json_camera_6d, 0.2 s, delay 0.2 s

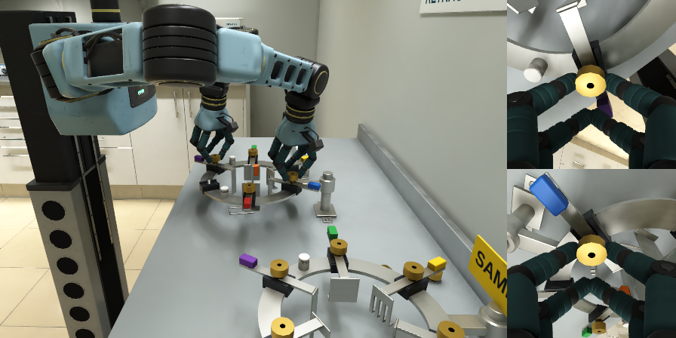R 82 2 814, -9 81 58, -91 16 -38, 18, tips 19 -17 130, 19 18 131, -19 4 126, -19 -6 127. L -111 -40 920, -12 83 54, -77 27 -58, 18, tips 19 16 130, 19 -18 131, -19 -5 126, -19 4 126. Base. Camera 452, 0 -92 -39
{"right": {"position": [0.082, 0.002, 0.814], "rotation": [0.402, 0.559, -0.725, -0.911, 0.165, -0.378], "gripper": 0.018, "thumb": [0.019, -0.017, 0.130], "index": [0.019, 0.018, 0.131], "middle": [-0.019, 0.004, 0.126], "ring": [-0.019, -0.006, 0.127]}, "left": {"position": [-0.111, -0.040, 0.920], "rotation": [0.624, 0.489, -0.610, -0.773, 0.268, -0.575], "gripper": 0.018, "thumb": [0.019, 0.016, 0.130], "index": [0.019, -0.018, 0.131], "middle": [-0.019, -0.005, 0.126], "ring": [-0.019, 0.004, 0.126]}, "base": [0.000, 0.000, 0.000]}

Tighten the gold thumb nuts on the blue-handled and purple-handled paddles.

{"right": {"position": [0.095, 0.001, 0.814], "rotation": [-0.458, 0.554, -0.695, -0.881, -0.182, 0.437], "gripper": 0.003, "thumb": [0.019, 0.009, 0.118], "index": [0.019, -0.020, 0.107], "middle": [-0.019, -0.019, 0.109], "ring": [-0.019, 0.017, 0.111]}, "left": {"position": [-0.093, -0.041, 0.923], "rotation": [-0.373, 0.552, -0.746, -0.922, -0.127, 0.367], "gripper": 0.003, "thumb": [0.019, -0.016, 0.111], "index": [0.018, 0.030, 0.091], "middle": [-0.019, 0.028, 0.098], "ring": [-0.019, -0.028, 0.098]}, "base": [0.000, 0.000, 0.000]}
